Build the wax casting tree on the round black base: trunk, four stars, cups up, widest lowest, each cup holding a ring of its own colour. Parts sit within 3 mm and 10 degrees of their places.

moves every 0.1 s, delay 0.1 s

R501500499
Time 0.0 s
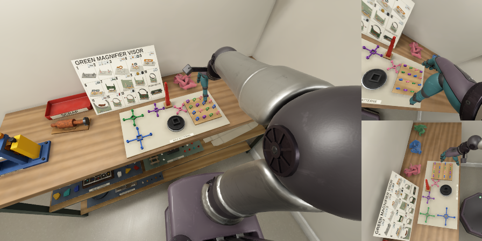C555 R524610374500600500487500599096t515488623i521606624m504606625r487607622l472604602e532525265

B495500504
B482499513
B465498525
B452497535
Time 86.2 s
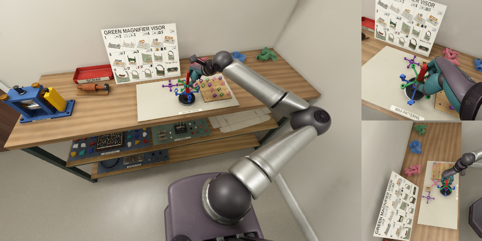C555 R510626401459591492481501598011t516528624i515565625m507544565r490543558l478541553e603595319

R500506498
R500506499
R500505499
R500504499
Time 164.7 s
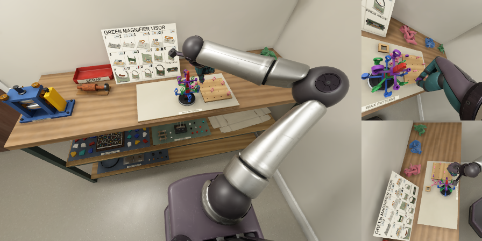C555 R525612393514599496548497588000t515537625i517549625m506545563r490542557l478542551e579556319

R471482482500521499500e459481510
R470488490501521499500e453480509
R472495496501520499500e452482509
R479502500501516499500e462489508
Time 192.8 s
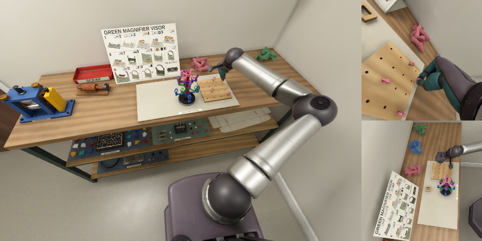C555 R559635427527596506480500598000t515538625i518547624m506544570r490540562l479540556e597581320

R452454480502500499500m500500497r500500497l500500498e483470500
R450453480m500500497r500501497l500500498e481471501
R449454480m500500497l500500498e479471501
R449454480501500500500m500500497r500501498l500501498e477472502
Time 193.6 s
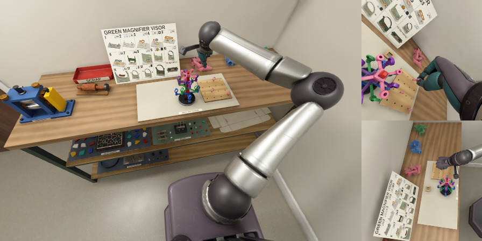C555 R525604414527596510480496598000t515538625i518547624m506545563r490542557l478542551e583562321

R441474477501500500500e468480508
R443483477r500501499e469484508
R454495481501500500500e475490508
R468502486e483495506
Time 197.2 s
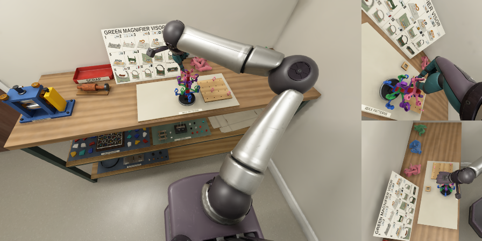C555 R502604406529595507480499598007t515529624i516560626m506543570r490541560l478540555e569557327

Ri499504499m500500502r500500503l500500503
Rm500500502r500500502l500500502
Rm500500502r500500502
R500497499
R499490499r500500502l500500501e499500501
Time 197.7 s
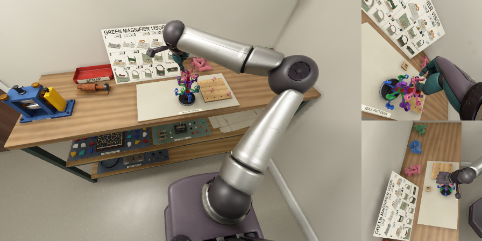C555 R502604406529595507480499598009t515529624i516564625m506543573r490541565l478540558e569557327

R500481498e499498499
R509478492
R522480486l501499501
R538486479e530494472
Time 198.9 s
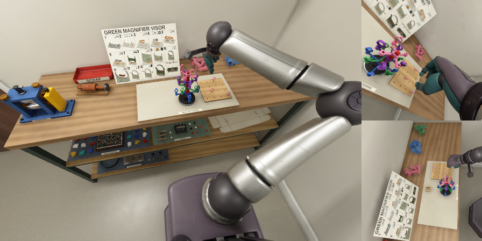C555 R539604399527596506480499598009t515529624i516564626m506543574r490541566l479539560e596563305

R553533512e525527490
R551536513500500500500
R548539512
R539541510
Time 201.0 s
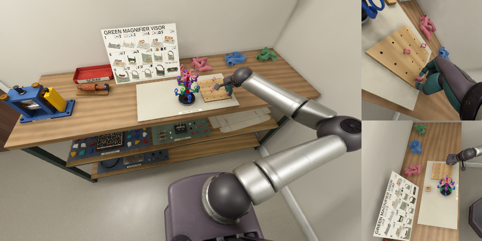C555 R569647407527596506480500598009t515529624i516564626m506543574r490541566l479539560e610586303

Rt500505500i500495500
hold
Ri500494500
Rt500504500i501494500
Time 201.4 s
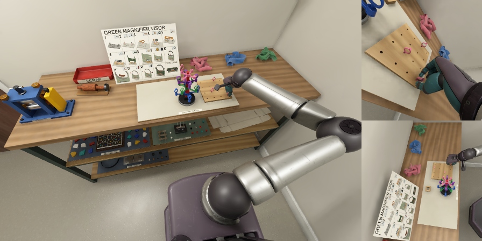C555 R569648407526596505481500598003t515533624i516560626m506543574r490541566l479539560e610586303

Rt500504500i501494500
Rt500504500i501494500
Rt499504500i500495500
Rt499504500
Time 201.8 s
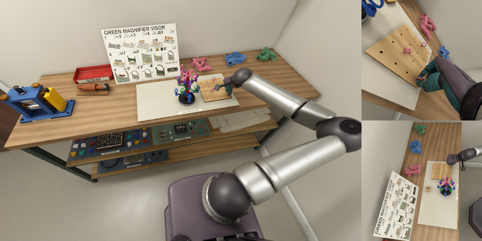C555 R569648407526596505481500598000t516538624i516554626m506543574r490541566l479539560e610586303

R499497499t499505500
R498489499t500503499i500496499r500500499
R494479499t501507497i502491497m500500498r500500498l500501498
R482470499t501509496i502489496m500500497r500500497l501500497
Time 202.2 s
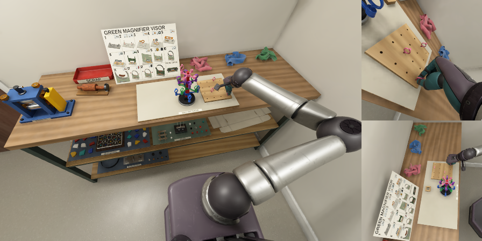C555 R569646407526596505481500598000t515540625i516552626m506543574r490541566l479539560e610585302

R468465499501500500500t501509497i502490496m500500497r500500497l501500497e487481510
R456460500m500500497r500500497l501500497e483479515
R451458500502500499500t501506499i501494498m500500497r500500497e479477518
R448456500m500500497r500500497l500500498e476475520
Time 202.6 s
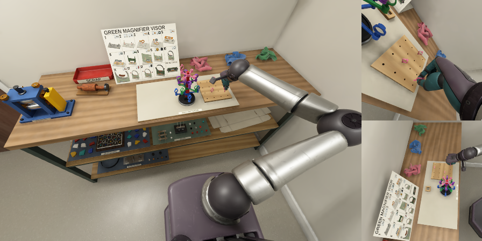C555 R558634407527596506481499598000t515541624i517550625m506543570r491540562l480539556e605577307

R447456499502500500500t501506498m500500497r499500497l500500498
R447456500r499501498l500501499
R448456500502500500500m500501498l500501499e470476519
R448455500e469478519
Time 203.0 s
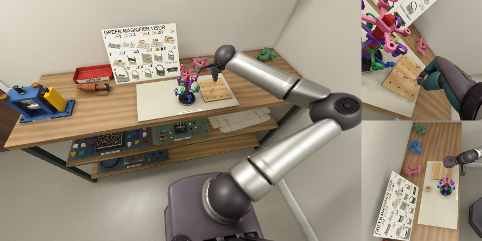C555 R541619407527596508481497598000t515541624i517551625m506543567r490541559l479540554e595568313

R448456499502500500500r500501499e467479519
R449457499e466479518
R452460500502499500500e466481517
R462471500e472487513
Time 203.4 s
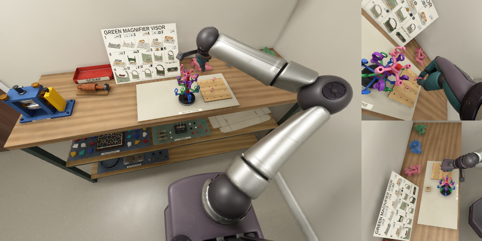C555 R523605408527596510481495598000t515541624i517551625m506544566r490542559l479540553e584561319

R473484499e481493510
R486494499
hold
hold
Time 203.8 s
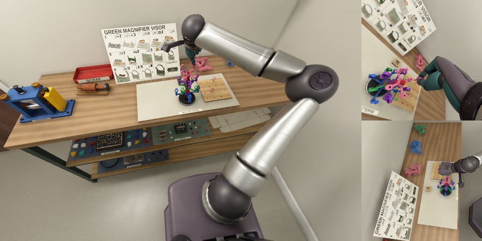C555 R514599408527596511480494598000t515541624i517551625m506544566r490542559l479540553e579559322

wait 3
R501500499
hold
hold
R501501499
R501502499501500501500
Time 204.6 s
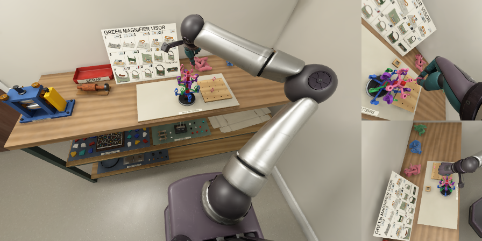C555 R515599408527596511480494598000t515541624i517551625m506544566r490542559l479540553e579559322

R501504499501500502500
R501505499
R501505499501500502500
R500504499
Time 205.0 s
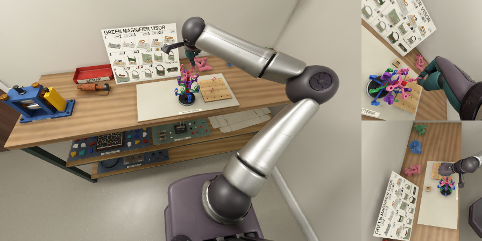C555 R515601408525596512480493598000t515541624i517551625m506544566r490542559l479540553e580560322

R500504499
R500503499
R500503499
R500503499
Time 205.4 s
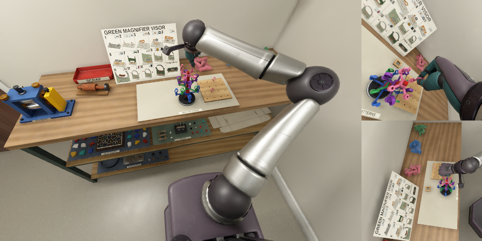C555 R515602408525596513480492598000t515541624i517551625m506544566r490542559l479540553e581561322

R500504499
R500504499
R500503499
R500502499
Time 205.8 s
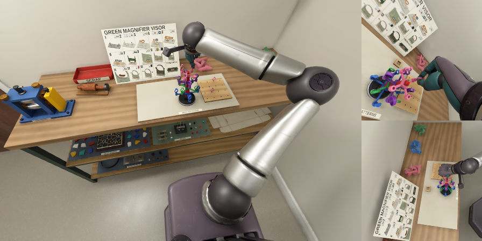C555 R515604408525596512480492598000t515541624i517551625m506544566r490542559l479540553e581561322

R500502499
hold
hold
hold
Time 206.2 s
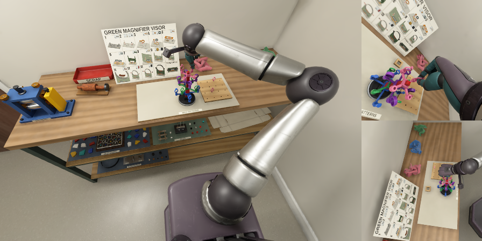C555 R515604408525596513480492598000t515541624i517551625m506544566r490542559l479540553e581561322

hold
hold
hold
hold
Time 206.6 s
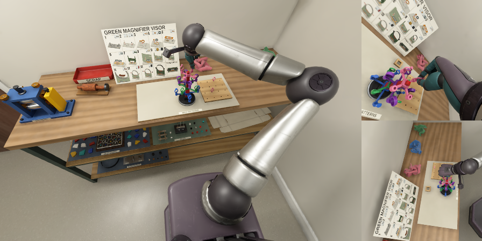C555 R515605408525596512480492598000t515541624i517551625m506544566r490542559l479540553e581561322

hold
hold
hold
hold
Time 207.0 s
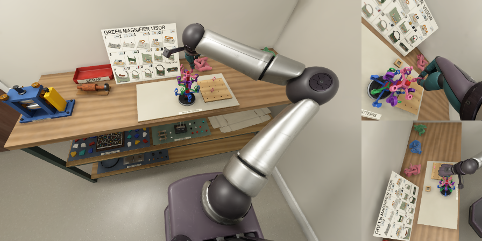C555 R515604408525596513480492598000t515541624i517551625m506544566r490542559l479540553e581561322

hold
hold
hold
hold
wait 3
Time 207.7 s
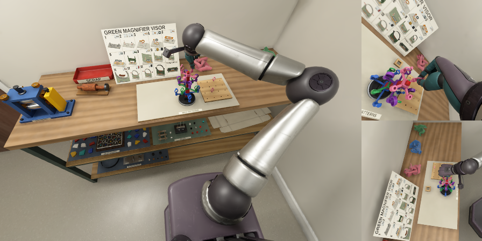C555 R515604408525596513480492598000t515541624i517551625m506544566r490542559l479540553e581561322

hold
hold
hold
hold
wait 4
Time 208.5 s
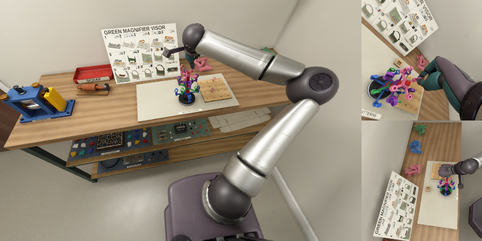C555 R515604408525596513480492598000t515541624i517551625m506544566r490542559l479540553e581561322

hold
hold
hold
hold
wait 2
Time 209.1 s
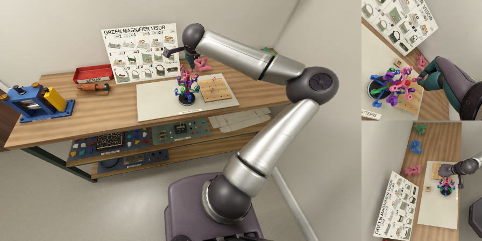C555 R515604408525596513480492598000t515541624i517551625m506544566r490542559l479540553e581561322

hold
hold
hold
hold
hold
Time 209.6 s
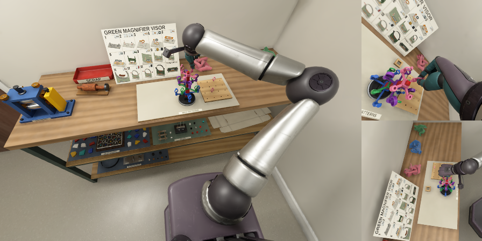C555 R515604408525596513480492598000t515541624i517551625m506544566r490542559l479540553e581561322

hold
Rt501504499i500497499m500499503r500500502l500500502
Rt500501500i499501500m500499505r500499505l501498503
Rt500491500i498510500m500500506
Rt500489500i498511500m500500505r500499504l500499503
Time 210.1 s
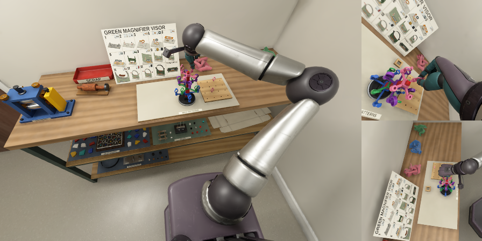C555 R515604408525596513480492598000t515539624i516553626m506543570r490541563l479539556e581561322

Ri499511500r500500502
Rm500500502r500500502
Rl500500502
Rr500500501
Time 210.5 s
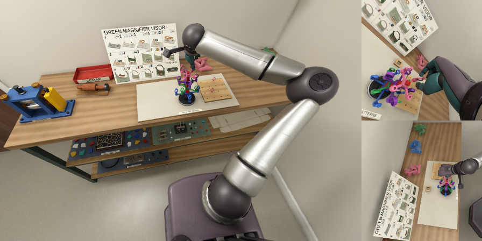C555 R515604408525596513480492598009t515529624i515564626m506544574r490540565l478539559e581561322

R500496498
R499487498
R502481498e499498498
R515484501498500502500e507503496
R529496504497500503500e518511494
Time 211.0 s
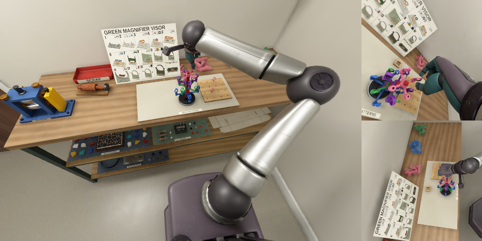C555 R515600408525596513480492598010t515529624i515564626m506544574r490540566l478539560e581560321

R541517507496500504500e527518492
R543535507497500504500e531525492
R541549507497500504500e531529493
R538554506497500504500e529531494
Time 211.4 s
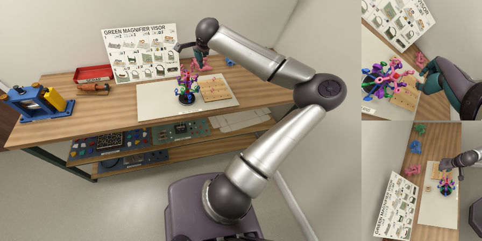C555 R527607410520598509480496598010t515529624i515564626m506544574r490540566l478539560e591568318

R536556506497500504500e526532495
R535556505497500503500e524533495
R533555505497500503500e522532495
R528550504498500503500e518529496
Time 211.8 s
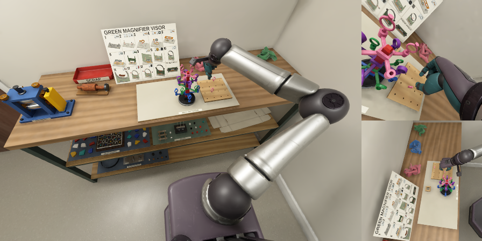C555 R539626412516599505480498598010t515529624i515564626m506544574r490540566l478539560e599578317

R520541503e513523498
R512529501499500501500
R505516500
hold
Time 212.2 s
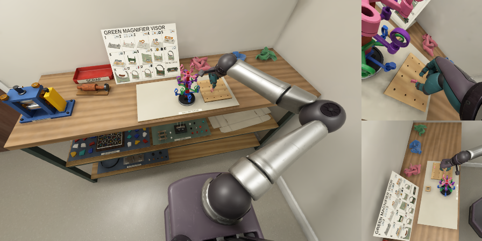C555 R546640413514599503480500598010t515529624i515564626m506544574r490540566l478539560e602585316

hold
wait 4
R499498499
hold
hold
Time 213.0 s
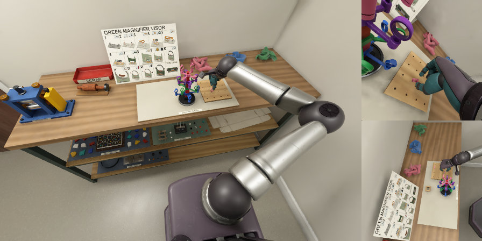C555 R546641414514599503480500598010t515529624i515564626m506544574r490540566l478539560e602585316

hold
R500507499500499500500
R500514499
R501519499
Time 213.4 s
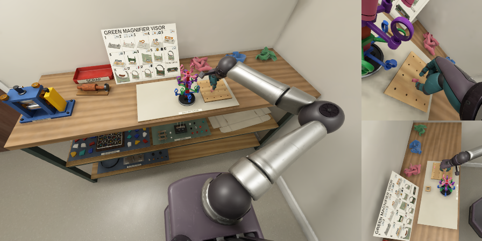C555 R546643414514599502480500598010t515529624i515564626m506544574r490540566l478539560e603586316

R501518500
Re502508501
R499506499
R499501499
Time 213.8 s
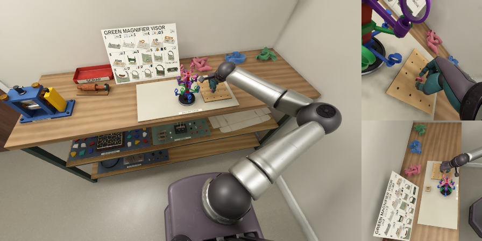C555 R546647414514599503480500598010t515529624i515564626m506544574r490540566l478539560e603588317

Rt500505500i500494500
hold
Rt500505500i500494500
Rt500505500i501494500
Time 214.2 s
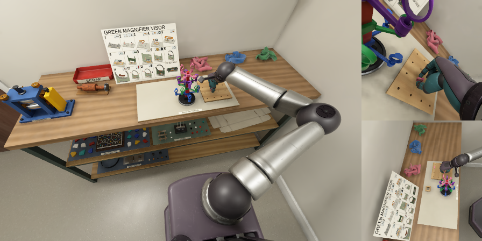C555 R546647414514599503480500598002t515534624i516558626m506544574r490540566l478539560e603588317

Rt500505500i501494500
Rt500505500i501493499
R500497499t500505500
R500488499t500505500
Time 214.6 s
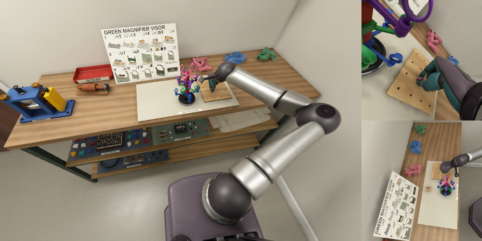C555 R546647414514599503480500598000t515539625i517552626m506544574r490540566l478539560e603588317

R500475499t501504499i501495499
R499456498t501508497i502490497m500500497r500500497l501501498e497484495
R497443497t501509496i502489496l501501497e495479495
R495441497m500500497r500500497e493478496
